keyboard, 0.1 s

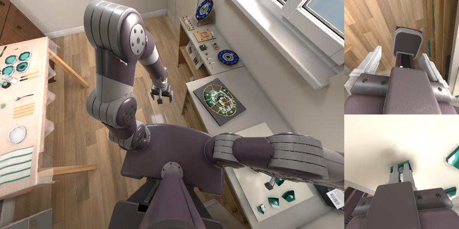R 529 794 -56, -1 100 0, 91 1 -42, 12. L -60 622 346, 0 100 0, 99 0 -17, 94. Base. Camera 1587, 0 93 36, 100 0 0

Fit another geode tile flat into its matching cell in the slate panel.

R> r8 x12
